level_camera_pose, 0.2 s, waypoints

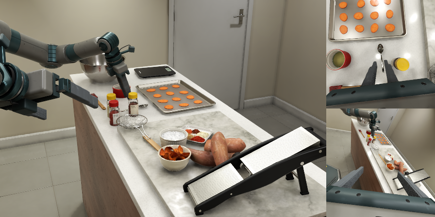R -220 323 770, 34 58 74, 93 -30 -20, 128. L -156 576 1522, 27 95 15, 48 0 -88, 28. Camera 1558, 0 39 92, 100 0 0
R445581443534558574593470480128 L461644631527595515548500412028

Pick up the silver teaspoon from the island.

R445581443535558574593470480128 L463652630527595515548500412025
